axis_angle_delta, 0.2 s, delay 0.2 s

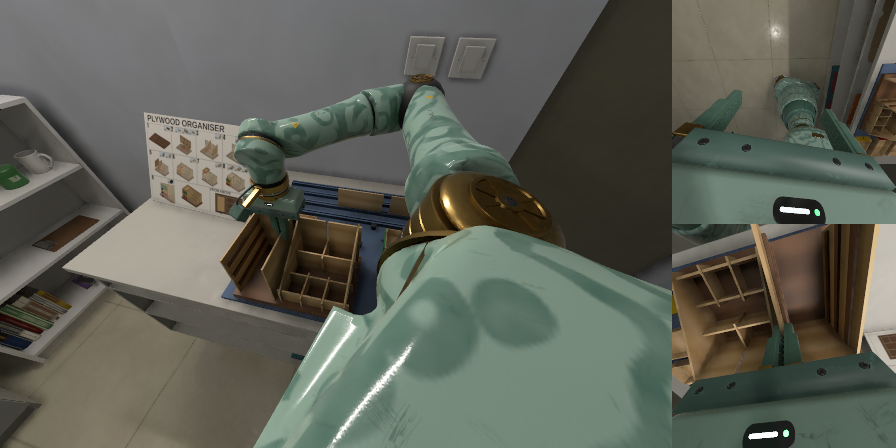R 382 -318 157, 0 1 -100, 96 27 0, 3. L 402 219 361, 0 0 -100, 0 -100 0, 110. Base. Head -62 46. Camera 109 -71 543, 33 -61 -72, -88 -48 0

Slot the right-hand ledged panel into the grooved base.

right position: 0.0 0.0 -0.1; gripper: 1.6
left position: 0.0 0.0 0.0
base: 0.0 0.0 0.0
